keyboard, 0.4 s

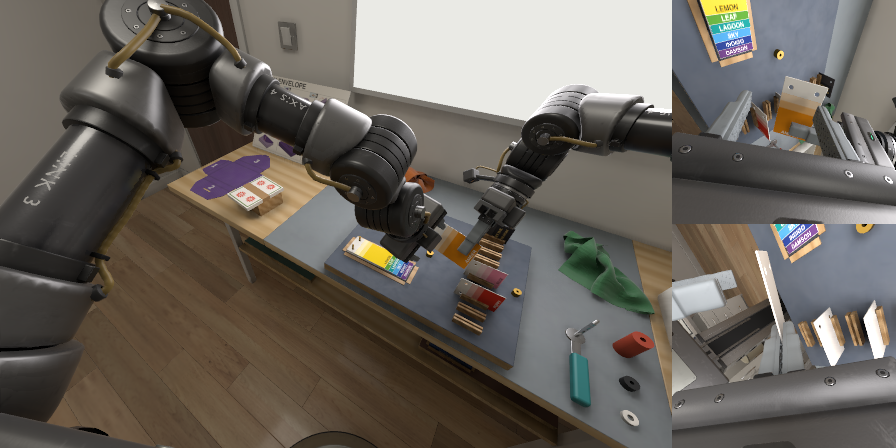R 265 395 343, -48 79 -38, 60 62 51, 1. L 182 380 350, 53 75 40, 59 -66 46, 71. Base. Camera 1351, 0 69 72, 100 0 0

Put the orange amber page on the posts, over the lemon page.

R> a21 r3 s10 k4 e2 j4 x1 L> d13 f8 w3 i1 e1 l1
